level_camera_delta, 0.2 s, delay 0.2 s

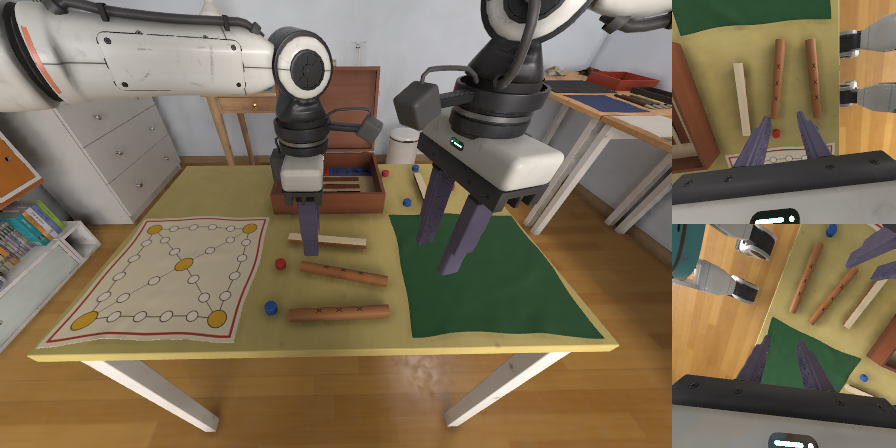R 136 253 231, 0 100 0, -27 0 96, 45. L -42 312 313, 0 100 -1, 2 -1 -100, 45. Base. Head 0 42. Camera 431, 0 67 74, 100 0 0

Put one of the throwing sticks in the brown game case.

R499521506501520500500 L510531515500523500500 B500500500
